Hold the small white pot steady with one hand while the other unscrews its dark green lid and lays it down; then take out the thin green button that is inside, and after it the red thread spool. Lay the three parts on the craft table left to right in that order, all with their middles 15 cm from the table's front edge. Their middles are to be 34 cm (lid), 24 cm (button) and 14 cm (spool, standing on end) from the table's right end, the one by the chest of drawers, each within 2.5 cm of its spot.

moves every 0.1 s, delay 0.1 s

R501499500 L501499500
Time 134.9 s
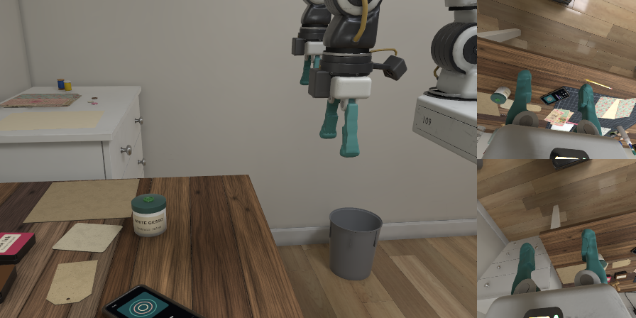C520 R545543476500600500511500401072e613453474 L539548383500600500511500401072e608458384

R500500500
R496502499500503501500
R489506498501507503500
R480510497501511506500
R470515495501516509500
R462520493500521511500
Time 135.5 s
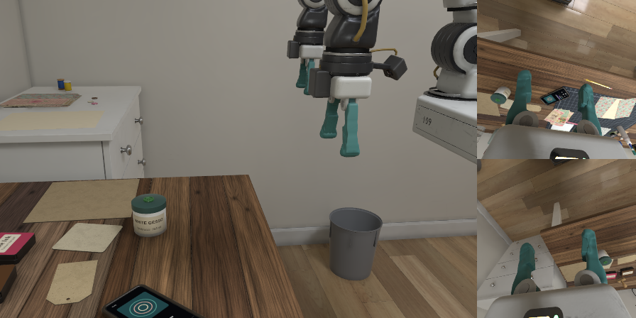C520 R539546475495600501500501400072e607454473 L539548383500600500511500401072e608458384

R456525489497525513500e465512501
R451530484494528515500e461516503
R447534478489531517500e459521504
R446537472484534518500e457527503
R447539466478536518500e457531504
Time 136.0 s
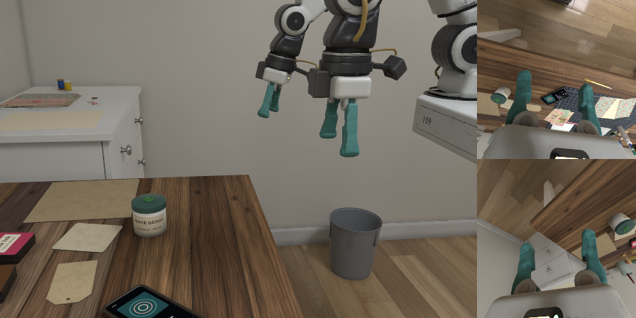C520 R515560468474597500457488411072e588463474 L539548383500600500511500401072e608458384

R449540462471538517500e457536506
R451540458465539515500e458541507
R456538457459540513500
R462534457455539510500e466548510
R468530461452539508500e471550510
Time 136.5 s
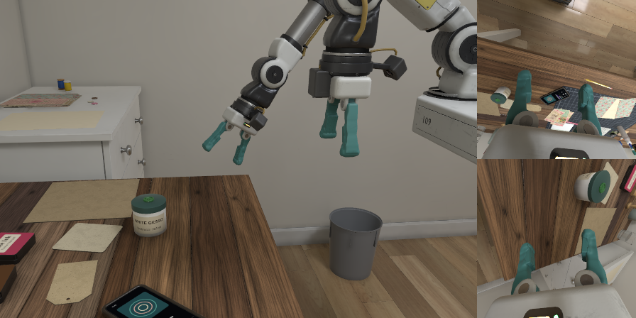C520 R491580449445581479424441473072e569483477 L539548383500600500511500401072e608458384

R473524464449536505500e476551511
R478520471449534503500e480552511
R482516478450530502500e485550510
R487512485453527501500e490545509
R491509491457523501500e493541506
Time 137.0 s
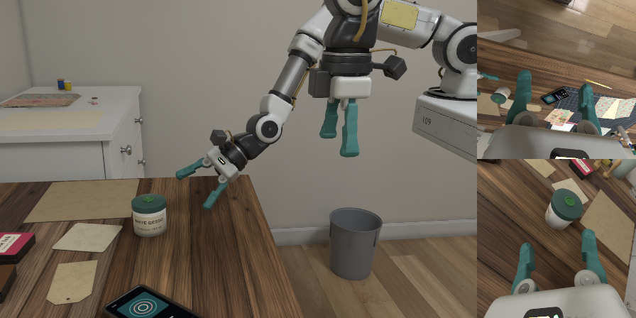C520 R478592434423551462438454564072e560506481 L539548383500600500511500401072e608458384

R494507496463520501500e496536506
R496505499470515501500e498528503
R497504501477511501500e499523503
R499502500484507501500e500515501
R500501501492504500500
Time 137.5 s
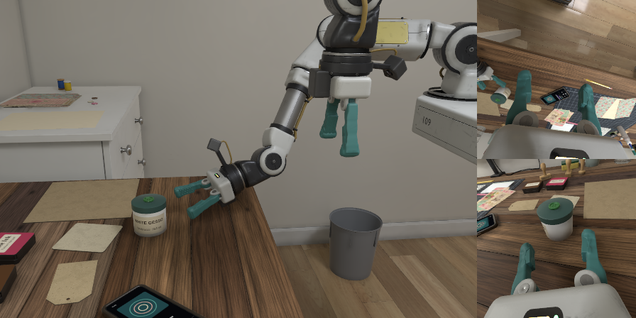C520 R475595433412529464461496592072e559519483 L539548383500600500511500401072e608458384

hold
hold
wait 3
R502498500
hold
hold
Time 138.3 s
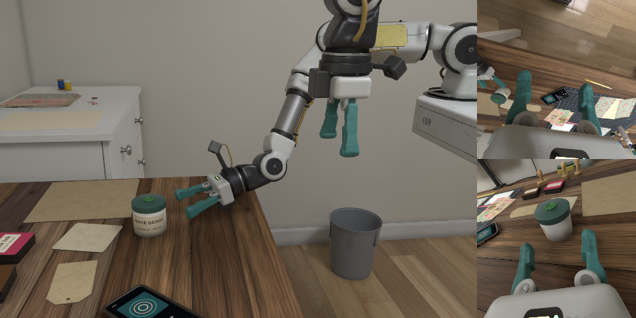C520 R475596433411528465463500593072e559519483 L539548383500600500511500401072e608458384

R501498500
hold
hold
R496500498 L499502502500509500500
R491502495e500515500 L496504504500520500500
R482505491e501524498 L493507507500531500500
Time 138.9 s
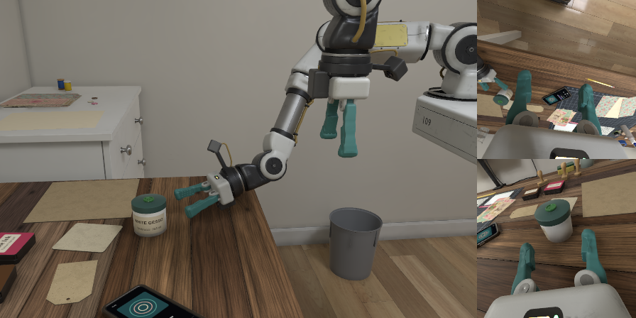C520 R474596432411528464463500593072e559521483 L538549384500600500499500400072e607458384

R474507490e502532493 L491508508500537501500
R470508488500500501500e503538484 L491509509500539501500
R470507488e506539479 L491509509500540500500
R477505491e507533479 L491509509500541500500
R485504495500500500460e507524483 L491510509500541500500
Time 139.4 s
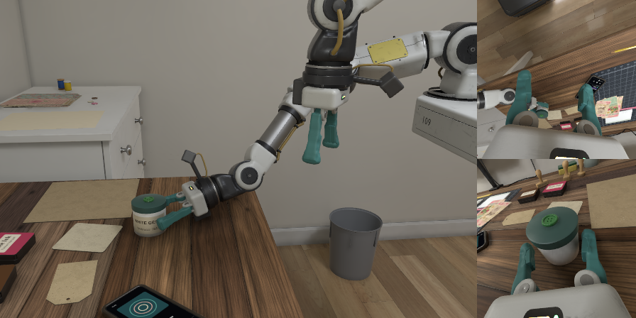C520 R460600426411527464463500593072e561538476 L533554388500600500438500421072e601461383

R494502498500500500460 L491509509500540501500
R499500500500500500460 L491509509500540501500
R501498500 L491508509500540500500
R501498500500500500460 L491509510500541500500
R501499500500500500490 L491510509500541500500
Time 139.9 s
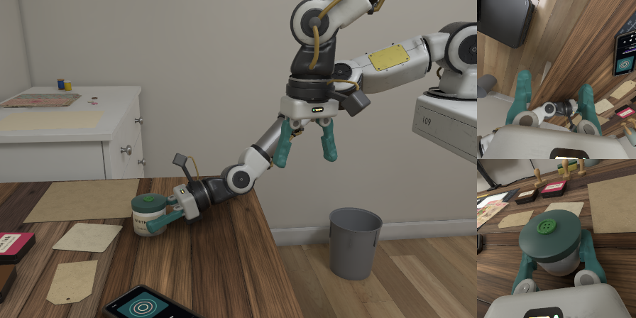C520 R458600426411528464463500593063e561541473 L528559393500600500402500479072e595466381

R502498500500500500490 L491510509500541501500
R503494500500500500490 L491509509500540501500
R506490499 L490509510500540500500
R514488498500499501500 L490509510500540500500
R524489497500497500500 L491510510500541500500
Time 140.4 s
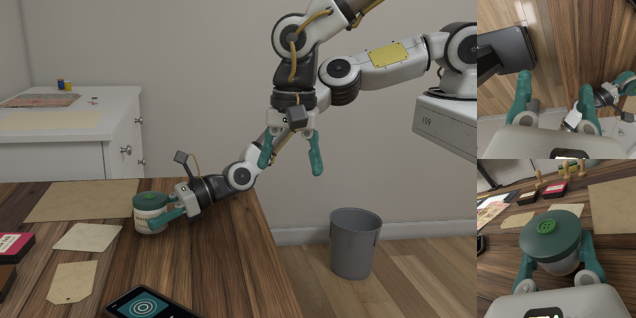C520 R460598426411527464463500593063e560537477 L523564397501600500411501546072e588472379

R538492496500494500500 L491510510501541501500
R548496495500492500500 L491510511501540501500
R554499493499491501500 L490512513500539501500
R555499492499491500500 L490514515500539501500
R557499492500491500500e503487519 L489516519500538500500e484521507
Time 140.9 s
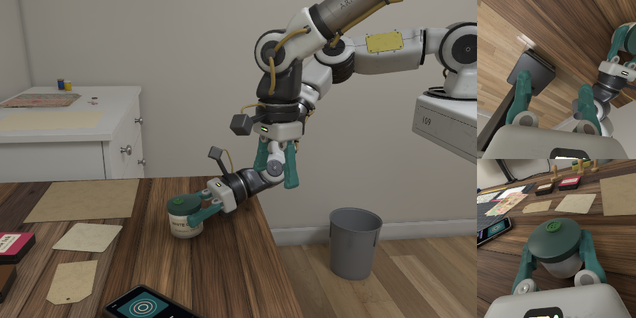C520 R482596423415527454452500588064e561527491 L518570403500600500461500592072e582480377

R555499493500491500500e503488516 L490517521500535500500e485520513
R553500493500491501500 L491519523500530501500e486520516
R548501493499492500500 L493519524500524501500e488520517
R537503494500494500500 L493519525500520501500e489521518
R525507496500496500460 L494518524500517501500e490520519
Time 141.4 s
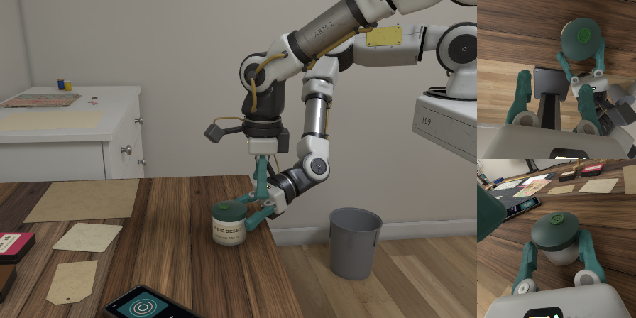C520 R506597420422528444442500581053e562523497 L513579415500600500508500600072e576489385

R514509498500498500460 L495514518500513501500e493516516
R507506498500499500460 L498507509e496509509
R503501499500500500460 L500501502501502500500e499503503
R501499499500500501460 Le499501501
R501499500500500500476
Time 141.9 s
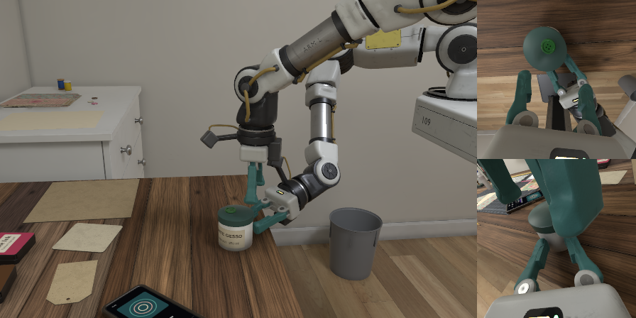C520 R509599419423527443440500580004e563525497 L512583420500600500520500598072e574493389

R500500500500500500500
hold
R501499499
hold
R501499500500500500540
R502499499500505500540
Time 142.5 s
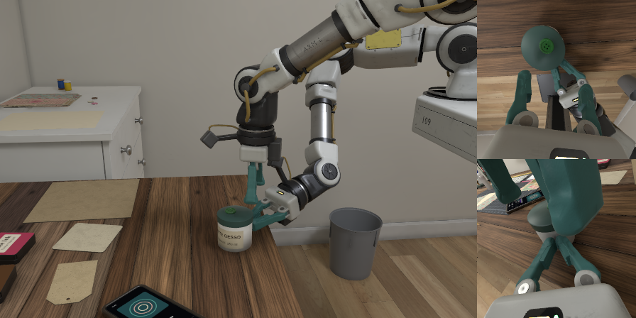C520 R509600419423527443440500580000e563525497 L512583420500600500520500598072e574493389

R503499498500510500540
R505498495500515500540
R506498495500518500540
R506499495500520500533
R504499495500521500500
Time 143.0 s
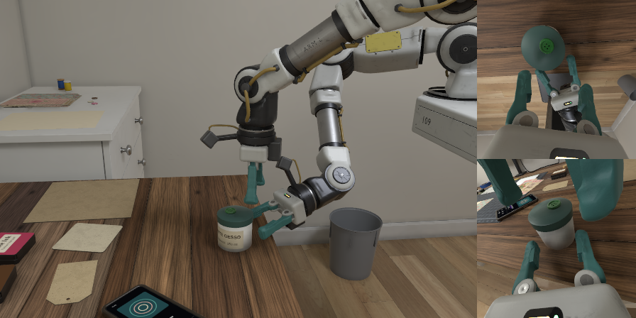C520 R511599418411528463461500592072e561529492 L512583420500600500520500598072e574493389

R501500494500522500500
R499500493500522500500
R494500493500523500500
R489500493500522500500
R483500495500517500500
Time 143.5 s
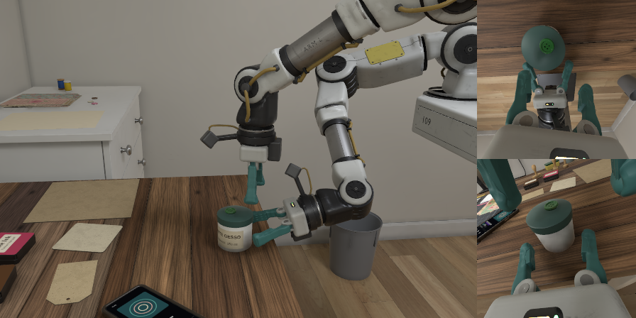C520 R508600414404528498498500600072e562540480 L512583419500600500520500598072e574493389

R479500498500511500500
R480500501500506500500
R486500501500503500460
R493499500500501501460
R497498500500500501460
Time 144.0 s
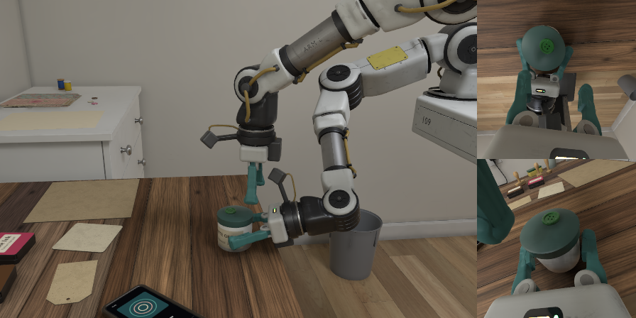C520 R500600414404528509510500600072e562542474 L512583419500600500520500598072e574493389

hold
hold
R501499500500500500490
R501499500500500500490
R501499500500500500490
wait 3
R502497501500497500500
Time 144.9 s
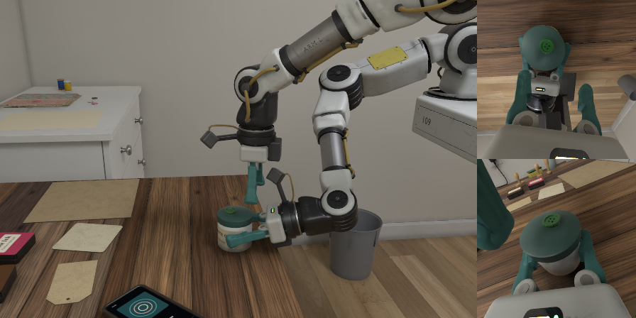C520 R500600414404528509509500600062e562542474 L512583419500600500520500598072e574493389

R505495502500492500500
R509495505500487500500
R514497507500482500500
R516498508500479500500
R515498508500479501500
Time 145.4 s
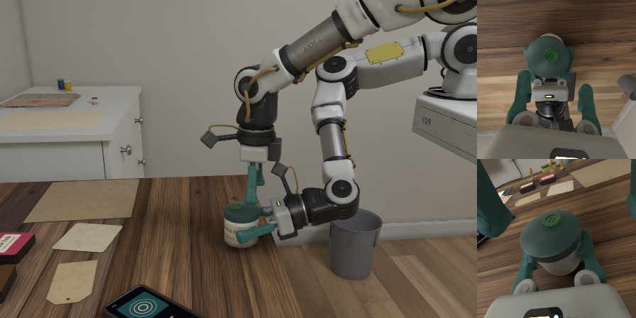C520 R505599416405528487486500599062e561536485 L512583419500600500520499598072e574493389

R512499506500479501500
R509499504500478500500
R507500502500478500500e502482518
R505500501500479500500e502484514
R504502500500481500500
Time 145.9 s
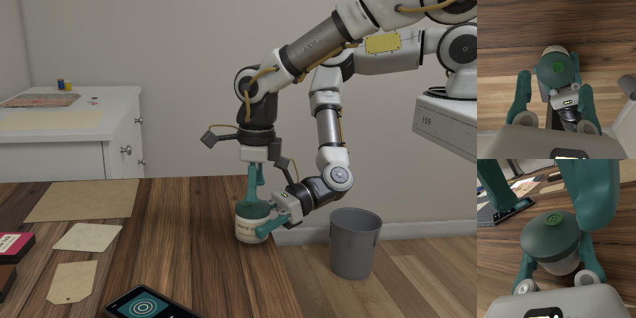C520 R509599418415527454452500588062e562528495 L512583420500600500520500598072e574493389

R504504500501485500500
R503504500501491500500
hold
R501500500500499500500
hold
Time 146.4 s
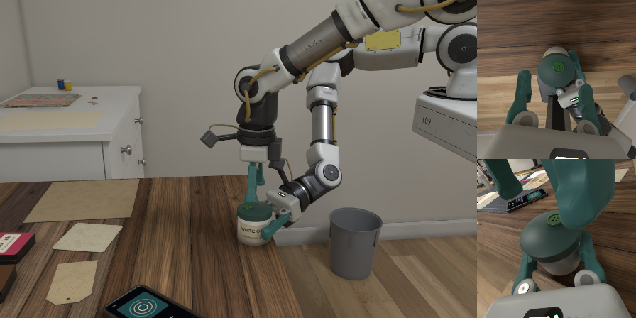C520 R510600418423528443440500580062e563526498 L512583420500600500520500598072e574493389

hold
L501504500
L501510500500501500500
L501517500
L500520500500502500500
L501519500
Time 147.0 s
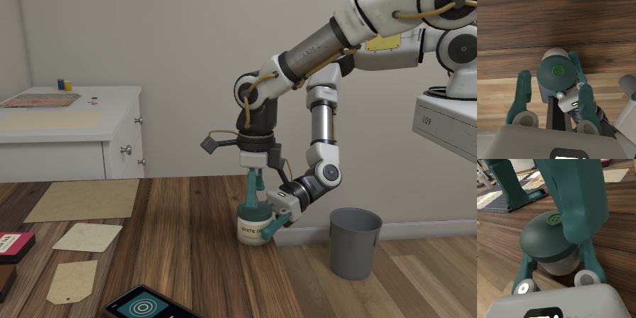C520 R510600418423528442440500580062e563526498 L512588420501600500521500598072e572497390

L501514500500502501460
L501507500500501501460
L501503500500500501460
hold
L501499499500500500490
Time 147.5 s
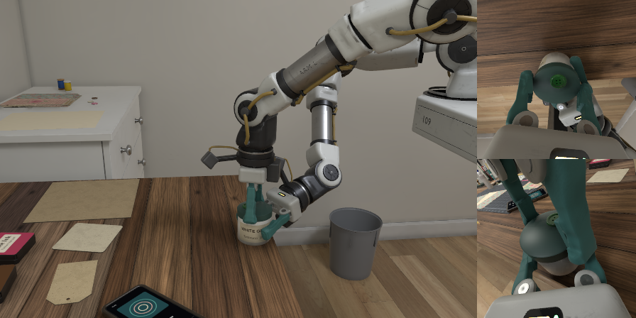C520 R510600418423528442440500580062e563527498 L512593420500600500523500597066e572499390

L501499499500500500490
L501499499500500500490
hold
L501499500500498500500
L501499500500489500500
L501499500500478500500
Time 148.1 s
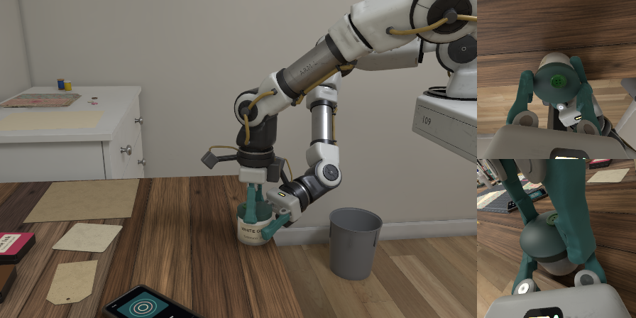C520 R510600418424528442439500580062e563526498 L512593420500600500519500598066e572499390

L501499500500465500500
L501500501500454500500
L501500501500449500500
L501500501500448500500
L501500501500448500500
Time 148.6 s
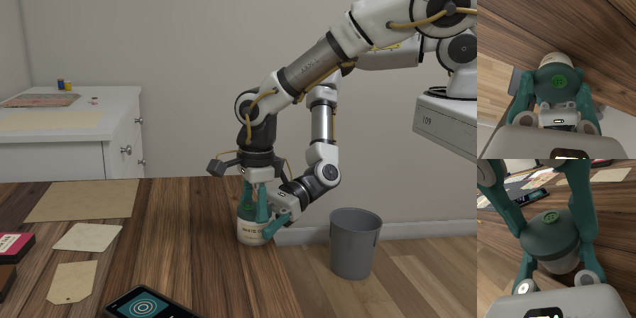C520 R510600419424528442440500580061e563526498 L512593420500600500451500587065e573498394

L501500500500449500500
L501500500500450500500
L501499501500451500500
L501499501500451500500
L501499501500450500500
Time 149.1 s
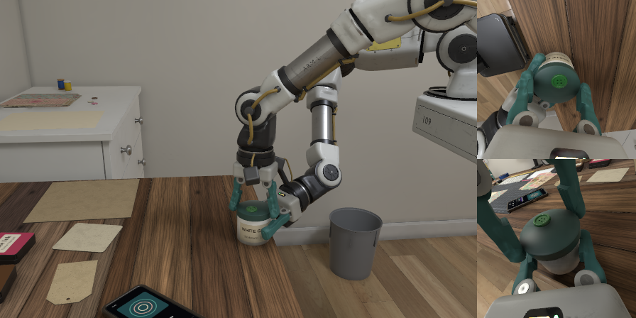C520 R510600419423528442440501580061e563527498 L512593419500600500402500522065e574497398

L501499501500450500500
L501499501500450500500
L501499501500450500500
L501499501500450500500
L500499501501450500500
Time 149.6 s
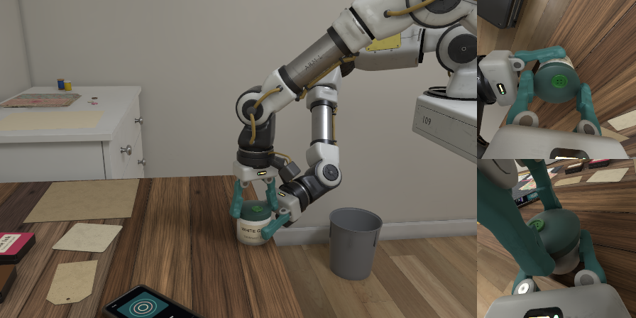C520 R510600419423528442440501580061e563527498 L512593420500600500419500442065e575497403

L500499501501452500500
L500499500500458500500
L500499500500467500510
L500499500500481501500
L501499500500492501500
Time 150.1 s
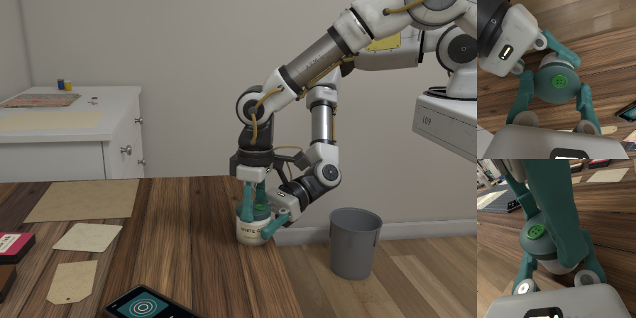C520 R510600419423528442440500580061e563527498 L512593420500600500467500406065e576497406

hold
hold
hold
L501499500500501500500
L501499500500510500500
L501500500500522500500
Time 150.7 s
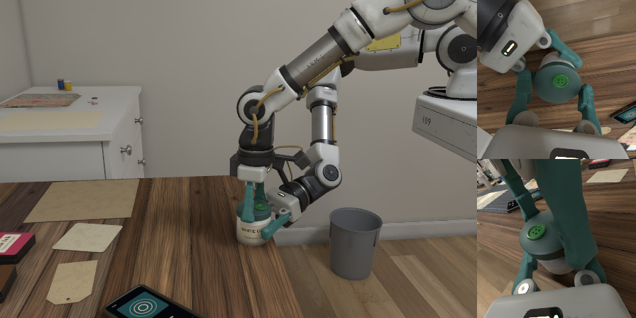C520 R510600419423528443440500580061e563527498 L512593420500600500465500406072e576497406

L501500499500538500500e498502495
L501499499500549500500
L501499499500555500500
L501499499500556500500
L501499499500556500500
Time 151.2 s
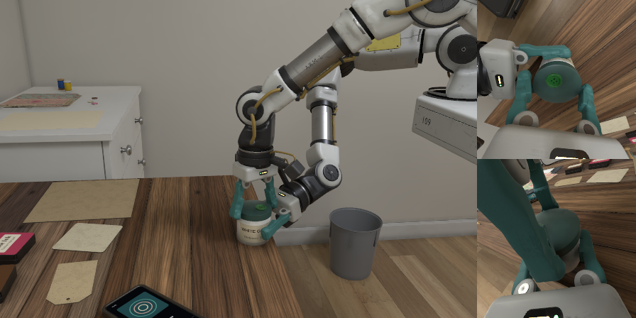C520 R510600418423528443440500580061e563527498 L512593420500600500409500459072e575497402

L501499500500556500500
L501499500500556500500
L501499500500556500500
L501499499500555500500
L501500499500555500500
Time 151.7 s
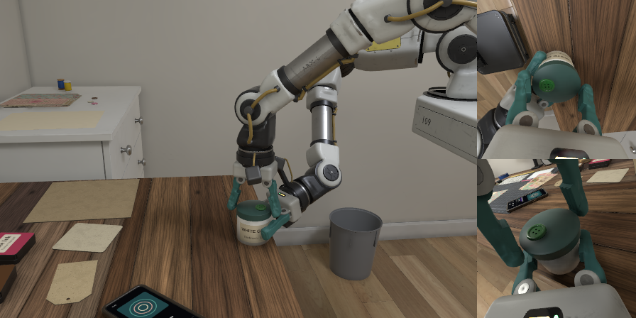C520 R510600418423528443440500580061e563527498 L512593420500600500414500551072e573497396

L501500499500555500500
L501500499500556500500
L501499500500556500500
L501499500500554500500
L501499500501545500500
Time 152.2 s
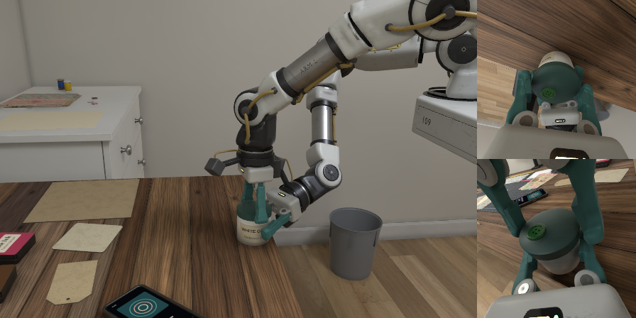C520 R510600418423528443440500580061e563527498 L512593420500600500491500600072e572499391

L501500499501534500500
L501500499500519500500
hold
hold
L501499500500500500500
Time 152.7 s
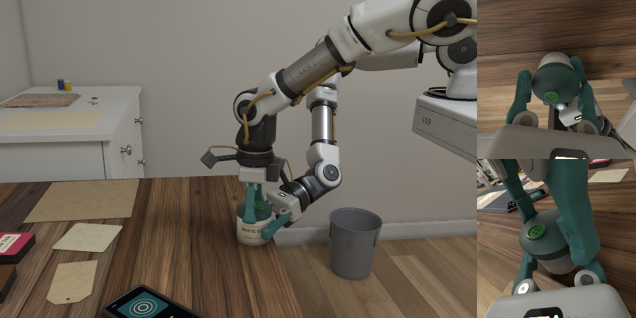C520 R510600418423528443440500580061e563527498 L512593420500600500523500597072e572500389

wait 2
L501499499500500501460
L501499499500500501460
L501499499500500500460
L501499499
L501499499500500500460
